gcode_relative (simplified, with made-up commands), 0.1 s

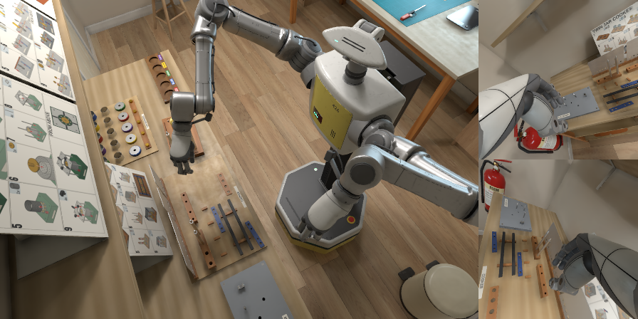R 659 -58 1119, 0 3 -100, 63 77 3, 26, tips 15 29 134, 26 72 135, 7 72 135, -11 43 71. L 426 362 1254, 0 0 -100, -96 -27 0, 35, tips 14 -25 134, 26 -77 136, 7 -77 135, -11 -43 71. Base. Camera 659 554 2061, -15 -50 -85, -90 42 -8

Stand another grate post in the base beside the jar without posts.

T1 G91 G1 X10.1 Y22.2 Z0.1 A-0.2 B0.0 C-2.8 S25.6
T2 G91 G1 X-0.1 Y0.3 Z-0.1 A0.0 B0.0 C0.0 S35.1
